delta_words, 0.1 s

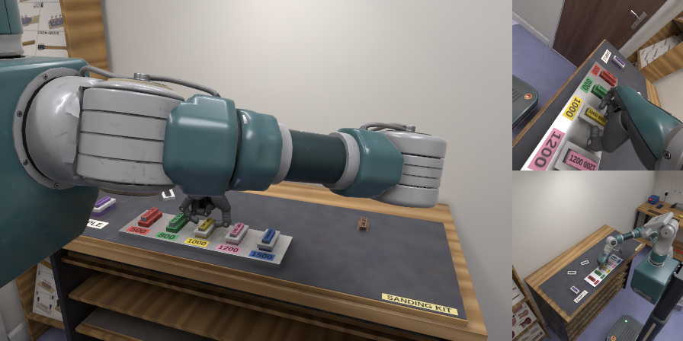R -103 417 741, 0 100 1, -95 -1 31, 22, tips 16 21 106, 17 72 107, 6 43 74, -9 41 64, -22 40 58. Base. Camera 456, 0 36 93, 100 -1 0

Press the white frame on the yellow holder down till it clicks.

R right 1 down 5 close 1t500500501i499500500m500500500r499500502l501499501 B500500500
